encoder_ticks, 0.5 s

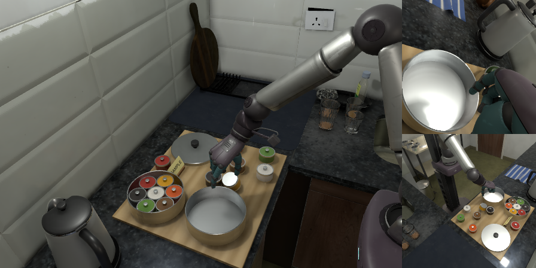R joints 40 39 26 101 35 38 -110, 534 -47 133, 6 -1 -100, 49 87 2, 51, tips 15 2 125, 15 91 126, 6 43 74, -10 40 66, -21 39 59. Torso joints 742. Base. Camera 267 593 834, 37 -70 -61, -90 -44 -5
2498,2496,2342,3199,2449,2485,800,51,15,2,125,15,91,126,6,43,74,-10,40,66,-21,39,59,742,0,0,2048

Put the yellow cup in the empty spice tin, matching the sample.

2600,2526,2396,3186,2391,2561,570,52,15,1,124,15,92,125,7,43,74,-10,40,66,-21,39,59,742,0,0,2048
